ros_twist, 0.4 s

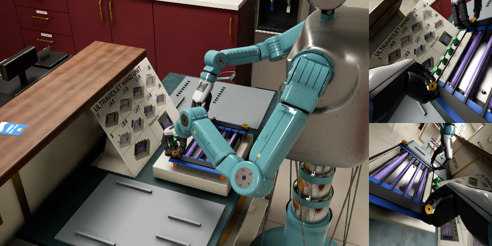R 459 -47 115, 0 -1 -100, 28 96 -1, 24, tips 15 28 124, 24 67 125, 6 67 125. L 458 205 117, 0 0 -100, -92 38 0, 23, tips 16 -29 124, 24 -67 125, 5 -67 125. Base. Camera -67 1319 1070, 33 -76 -56, -92 -39 -2

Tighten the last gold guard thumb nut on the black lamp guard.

right_twist: {linear: {x: 0.000, y: 0.001, z: -0.001}, angular: {x: 0.01, y: 0.01, z: 1.42}}
right_gripper: {position: 0.014}
right_thumb: {thumb_x: 0.002, thumb_y: 0.023, thumb_z: -0.005}
right_index: {index_x: -0.002, index_y: -0.013, index_z: -0.002}
right_middle: {middle_x: 0.000, middle_y: -0.009, middle_z: -0.002}
left_twist: {linear: {x: 0.000, y: 0.000, z: 0.000}, angular: {x: -0.02, y: 0.00, z: 1.43}}
left_gripper: {position: 0.015}
left_thumb: {thumb_x: -0.001, thumb_y: -0.019, thumb_z: -0.005}
left_index: {index_x: -0.002, index_y: 0.010, index_z: -0.002}
left_middle: {middle_x: 0.003, middle_y: 0.009, middle_z: -0.002}
cmd_vel: {linear: {x: 0.000, y: 0.000}, angular: {z: 0.000}}
